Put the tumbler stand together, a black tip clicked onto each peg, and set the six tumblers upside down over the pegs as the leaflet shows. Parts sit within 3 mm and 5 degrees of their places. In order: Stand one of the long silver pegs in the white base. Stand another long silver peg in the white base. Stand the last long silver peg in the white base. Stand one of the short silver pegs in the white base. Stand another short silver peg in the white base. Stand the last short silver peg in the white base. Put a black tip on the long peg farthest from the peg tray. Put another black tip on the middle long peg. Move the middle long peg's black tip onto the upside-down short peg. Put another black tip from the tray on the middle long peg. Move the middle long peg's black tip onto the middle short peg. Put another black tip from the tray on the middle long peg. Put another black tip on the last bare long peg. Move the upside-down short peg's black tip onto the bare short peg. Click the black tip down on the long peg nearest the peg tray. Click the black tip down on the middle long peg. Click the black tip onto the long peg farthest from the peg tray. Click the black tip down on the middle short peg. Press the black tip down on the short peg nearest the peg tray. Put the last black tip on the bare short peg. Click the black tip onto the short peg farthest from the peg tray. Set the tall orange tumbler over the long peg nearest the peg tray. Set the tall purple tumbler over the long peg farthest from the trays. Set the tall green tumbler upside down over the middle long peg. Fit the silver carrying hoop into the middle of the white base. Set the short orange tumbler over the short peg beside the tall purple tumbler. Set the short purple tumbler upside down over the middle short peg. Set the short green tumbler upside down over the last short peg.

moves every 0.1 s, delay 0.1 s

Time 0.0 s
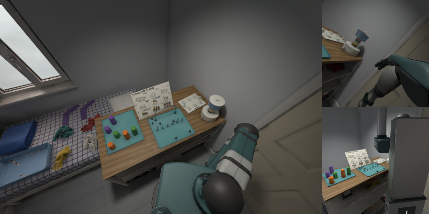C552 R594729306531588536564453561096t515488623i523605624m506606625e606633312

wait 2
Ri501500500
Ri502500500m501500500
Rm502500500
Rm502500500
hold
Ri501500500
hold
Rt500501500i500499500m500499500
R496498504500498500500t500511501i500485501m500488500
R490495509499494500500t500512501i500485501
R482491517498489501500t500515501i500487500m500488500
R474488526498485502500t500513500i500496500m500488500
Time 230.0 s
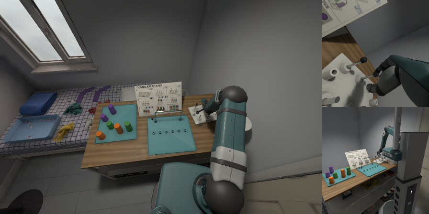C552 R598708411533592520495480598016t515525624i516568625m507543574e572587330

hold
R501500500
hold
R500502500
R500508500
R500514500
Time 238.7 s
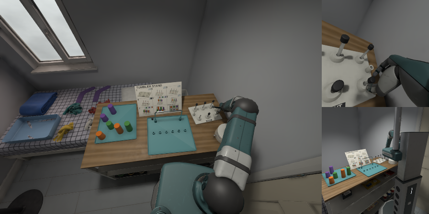C552 R631718404500600500550500587016t515525624i516568625m507544566e590601325

R500490500m499500506
R497481499501499499500m500500502
R488476493505498497500m500501502
R477478485510498495500
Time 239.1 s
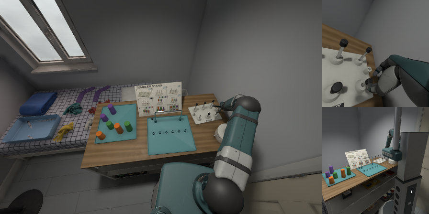C552 R630713404501600502549498587015t515526624i516569625m506543573e590598325

R471488477513498493500
R470501472515498492500
R478511468515499492500
R488515466513501492500
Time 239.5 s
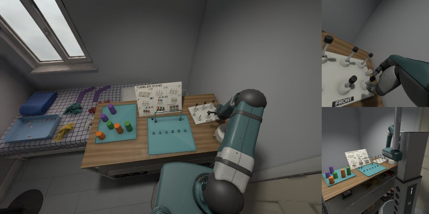C552 R620709395511597522546476586015t515526624i516569625m506544574e586586323

R496513470510502494500
R501510479506502496500
R503507488503502498500
R503504494
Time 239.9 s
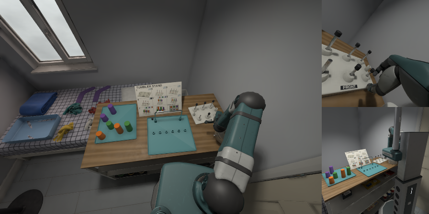C552 R618714384519592533545462581015t515526624i516569625m506544574e588590324

R501502497
hold
hold
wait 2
R498496509498499501500
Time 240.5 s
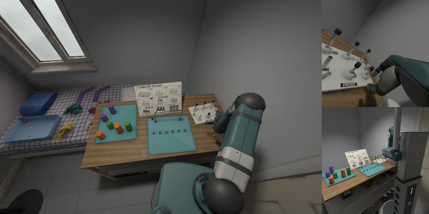C552 R619714383520592534545461580015t515526624i516569625m506544574e589591323

R497491520495498503500
R501487530490498506500
R509485535486499508500
R520488535485500508500
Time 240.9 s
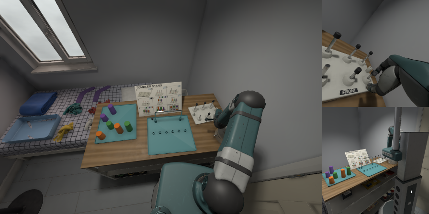C552 R618712390515595527545469584015t515526624i516569625m506544574e587588323

R527494531485502508500
R528507523486502508500
R524518515489502506500
R514522507494502503500
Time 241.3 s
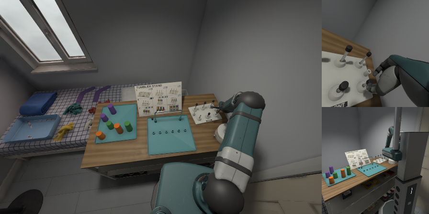C552 R628710403503600505549494587015t515526624i516569625m506544574e588591324

R505519502
R500512499500500500500
R500506499
R500503500
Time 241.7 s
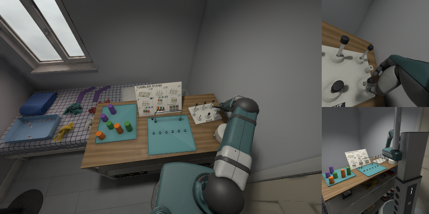C552 R631718404500600500550500587015t515526624i516569625m506544574e590601325

hold
hold
hold
Rt500503500i500496500
hold
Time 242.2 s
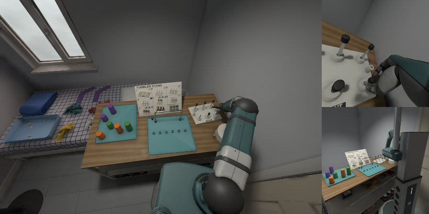C552 R631719404500600500550500587015t515526624i516569625m506544574e590602325

Rt500503500
Rt500503500i500496500
Ri500496500
Rt500503500i500496500
Ri500495500
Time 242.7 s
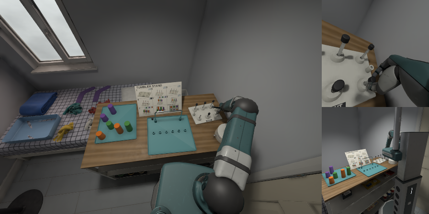C552 R631719404500600500550500587008t516530624i516563625m506544574e590602325

Rt499499500i499500500
Rt500502500i500496499m500500499
Rt500507498i501493497m500500497
R500496500t501509497i501492497
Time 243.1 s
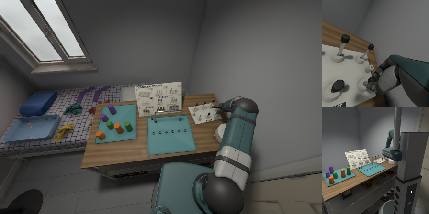C552 R631719404500600500550500587008t515530624i515561626m506544574e590602325

R500489500t501510498i501492498m500500497
R494482498m500500497
R484478496500498500500m500500497
R471479494500496500500t500508498m500500497
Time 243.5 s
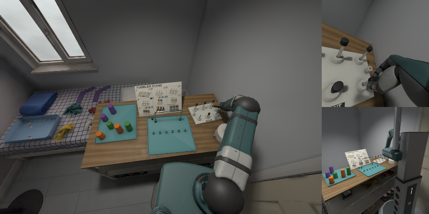C552 R630714404500600500550500587005t515532624i516560625m506544570e589597325

R458484492500494500500m500500497
R450493490500493500500
R448504489499493500500m500500497
R449512489499493501500
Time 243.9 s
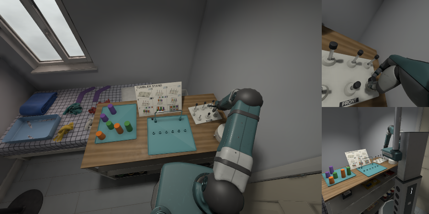C552 R615708401501600501543499590005t515532624i516560625m506544567e583585325

R452515489500493501500
R460513491500494500500m500500497
R471509493500495500500
R482506496
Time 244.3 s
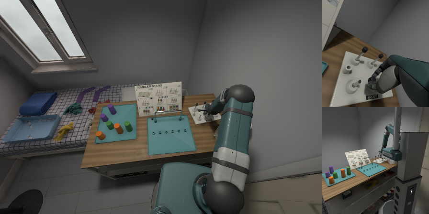C552 R595713396500600501534499594005t515532624i515560625m506544564e575583327

R490503498
R495501499499499501500
hold
hold
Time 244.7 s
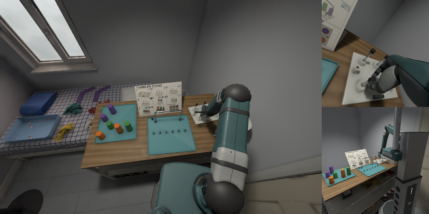C552 R590715395500600500531500595005t515532624i515560625m506544563e573584328

hold
R499503500
R498506500
R499508500
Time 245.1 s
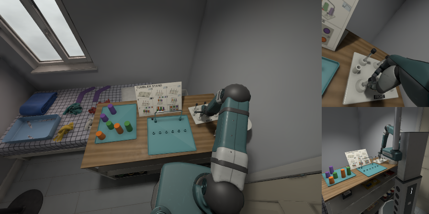C552 R589716395500600500531500595005t515532624i515560625m506544562e572585328

R500507500
R500506500
R500504500
R500502500
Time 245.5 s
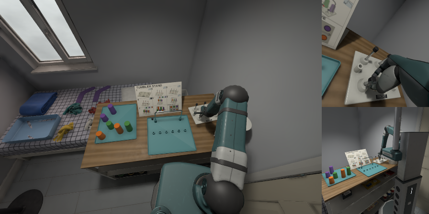C552 R589718395500600500531500595005t515532624i515560625m506544562e573586329

hold
hold
Rt501504499i501496499
Rt500499500i500499500
Rt500498500i500502500
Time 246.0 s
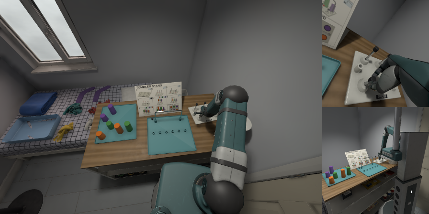C552 R589718395500600500531500595006t515531624i516561626m506544562e573587329

Rt500496500i500504500
Rt500494500i499507500m500500502
Rt500495500m500499507
Rt500498500m500499505
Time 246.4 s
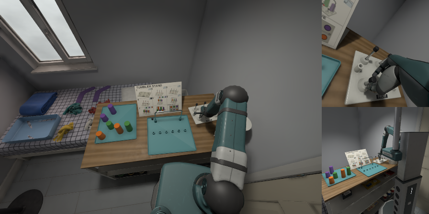C552 R589719395500600500531500595013t515527624i515566626m506544563e573587329

Ri500501500m500498505
R500495500m500500506
R500487500
R503482497502500499500
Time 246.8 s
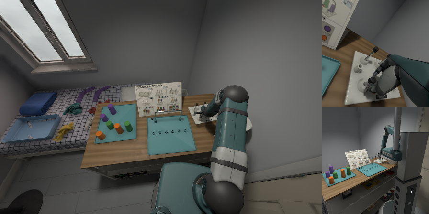C552 R589717395500600500531500595015t515526624i515568626m507542571e573586329

R508482491504502498500m500501502
R512489486507503498500
R515502482510504497500
R514516483511504496500
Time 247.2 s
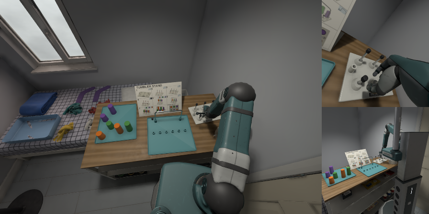C552 R594712390503599510534490593015t515526624i515568626m507544574e575581326

R511527487511503495500
R507527491509501496500
R503521495506501497500
R501513497504500498500
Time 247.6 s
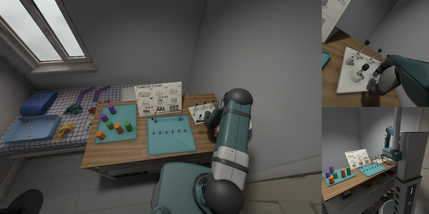C552 R597722386509597522536476590015t515526624i515568626m507544574e578592329

R501508499
R501504500
hold
hold
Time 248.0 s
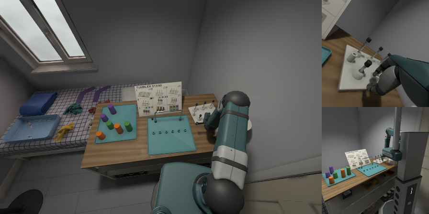C552 R598724386510597524535474590015t515526624i515568626m507544574e579594329

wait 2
R503492501500501500500
R507484503
R513479506500502500500
R517479509500502500500
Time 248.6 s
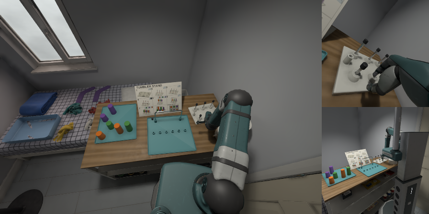C552 R600720387510597524536474589015t515526624i515568626m507544574e579591328

R515485509500502500500
R512492507500502500500
R508497504
R505498502
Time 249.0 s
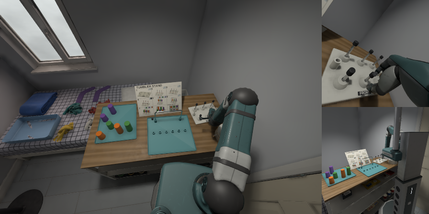C552 R606714391511597524539474588015t515526624i515568626m507544574e581587326

hold
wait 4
Rt500496501i500505501m499500504
Rt500485502i501516502m499504521
Rt500473501i504528500m498523542
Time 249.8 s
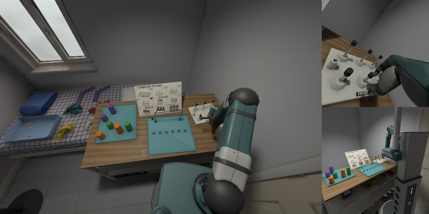C552 R606714391511597524539474588016t515525624i515569626m506544575e581587326

Rt501469499i507530498m499553545
Rt501475497i507520498m500552529
Rt500486497i505511497m502540509
Rm502519500
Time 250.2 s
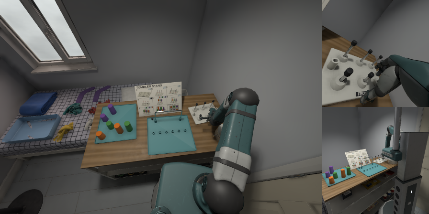C552 R606714391511597524539474588086t515494625i521602626m505587625e581587326

Ri501503499
R501500501t500505501i501493501m501493500
R508497504498501501500t500516501i500483501m500488500
R517494509496502502500m500488500
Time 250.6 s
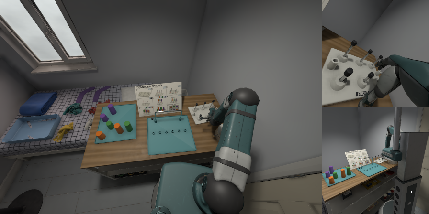C552 R606714391511597524539474588096t515489623i524604624m506604625e581587326

R529492516492504504500t500512500i500488500m500488500
R538493521489505506500t500511500i500487500m500488500
R540496522488505506500t500513500i500487500m500488500
R538500519490504506500t500513500i500488500m500488500
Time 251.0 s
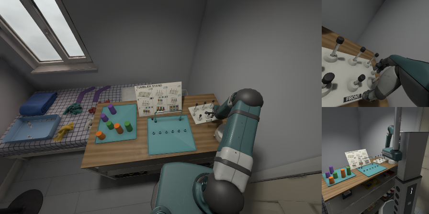C552 R617712397506599513545486588065t515506624i524585625m506587625e585587324

R528502514493503504500t500511500i500488500m500488500
R518501508496502502500t500509500i500490500m500488500
R510501504t500509500i500495500m500495500
R506501502t500503500i500497500m500495500
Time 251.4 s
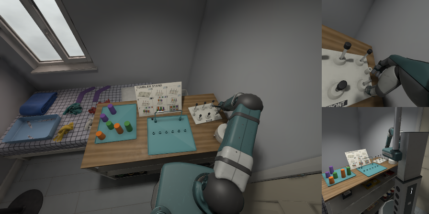C552 R629712403500600501550499587035t515520625i524569625m506572625e589594324

R503500501500500500500t500504500m500497500
Rt500501500m500498500
Rt500506499i500497500m500497499
Rt500502500i500499500m500499500
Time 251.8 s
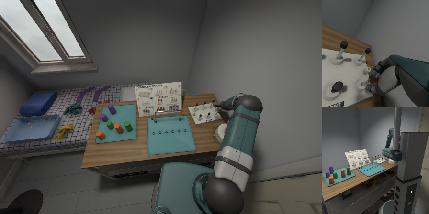C552 R631712403500600500550500587023t515528624i524565625m506566625e590595324

R500501500
R500507500i500501500
R500514500
R501520500
R501522500
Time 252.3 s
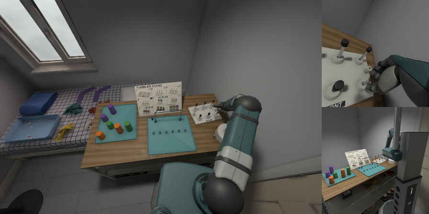C552 R631716403500600500550500587024t515527625i524566625m506566625e590600325

R500519499
R500513500
R500507500
R500504500
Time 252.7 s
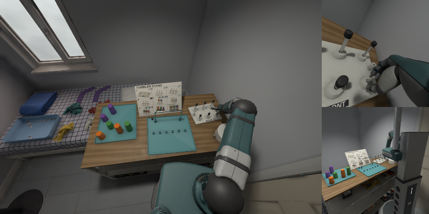C552 R631723403500600500550500587024t515527625i524566625m506566625e590605326

hold
hold
hold
Rt500506500i500495500m500495500
hold
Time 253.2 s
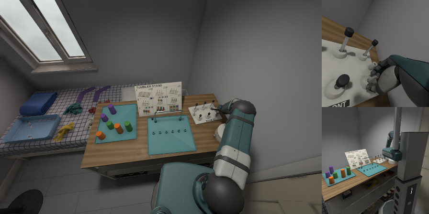C552 R631724403500600500550500587024t515527625i524566625m506566625e590605326

Ri500495500m500495500
Rt500505500i500495500m500495500
Rt500505500i500495500m500495500
Rt500505500i500495500m500495500
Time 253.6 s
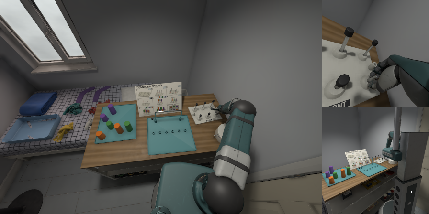C552 R631724403500600500550500587010t515534625i524559626m506559625e590605326

Rt500505500i500495500m500495500
Rt500505500i500494500m500495500
Rt500502499i500499499m500499499
Rt500506497i499498498m500498498
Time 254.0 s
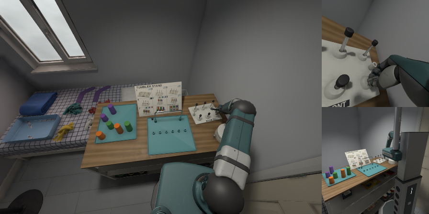C552 R631724404500600500550500587002t515538625i524555626m507555626e590605326

Rt501510496i499497498m500496497
Rt501511496i499495498
R500496500m499495498
R500488500
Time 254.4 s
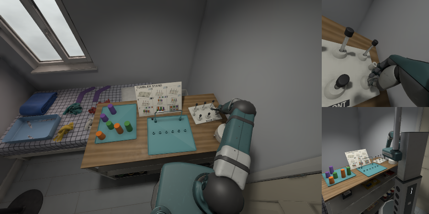C552 R631724403500600500550500587001t516539624i524555625m507555625e590605326

R497480497500499500500
R492475494499497499500
R482474485499494497500
R472476474499491495500
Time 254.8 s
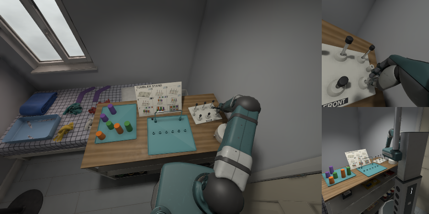C552 R628715402502600500547499588000t516540624i524555625m506555625e589598325

R466484463498489493500
R466495456497488492500
R467503453497487491500
R468505452497486491500
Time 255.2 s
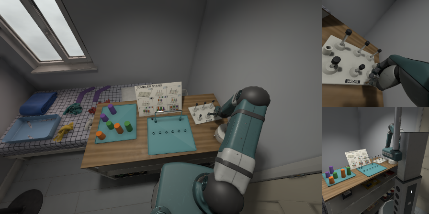C552 R615710385513599499532497595000t516540624i524555625m506555625e585581322

R469507452497486490500
R470510451497486490500
R471514452497487491500
R472518454497488492500
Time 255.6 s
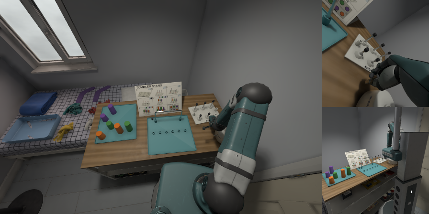C552 R601714362529596500509497600000t516540624i524555625m506555625e581576321

R474522456498489492500
R477524460498491494500
R483524471499494496500
R492521485
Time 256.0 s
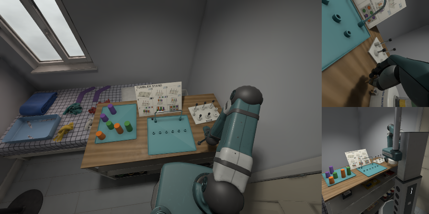C552 R593722347538593502496500600000t516540624i524555625m506555625e581583324

R497516495499499500500
R500510499
R500505500500500500500
hold
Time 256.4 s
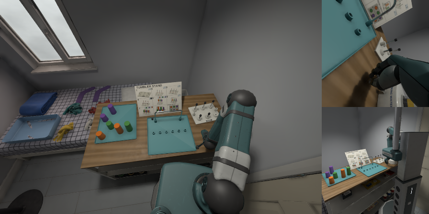C552 R591728344539592502495500600000t516540624i524555625m506555625e582590327

hold
hold
hold
R495502500500500501500
R490504500500500503500t500506498i499497499m500497498
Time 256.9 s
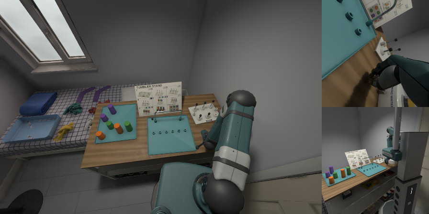C552 R591728344538592502495500600000t516540624i524555625m506555625e582591327

R491504501500502504500
R495503501500505506500t500505499i499497499m501497499
R497503502500507507500t500504499i499497499m501497499
R497504502500507507500
